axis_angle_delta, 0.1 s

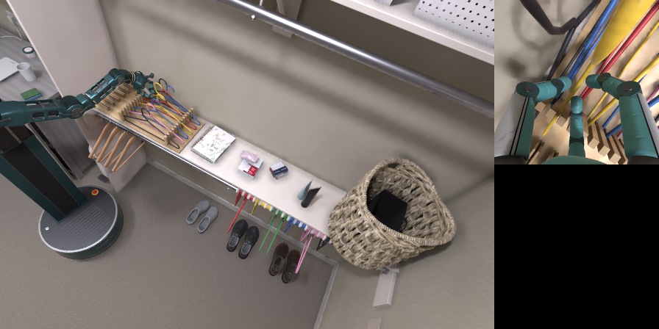R 160 705 1103, 27 35 -89, 27 -92 -28, 27, tips 0 -18 152, 20 12 152, -20 12 153. Base. Camera 1245 -19 2320, -24 50 -83, 78 61 14

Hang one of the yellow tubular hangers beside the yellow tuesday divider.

position: 0.1 0.3 -0.2; rotation: 0.97 -0.23 -0.04 0.4; gripper: 2.6; thumb: 0.0 0.0 0.0; index: 0.0 0.0 0.0; middle: 0.0 0.0 0.0
base: 0.0 0.0 0.0
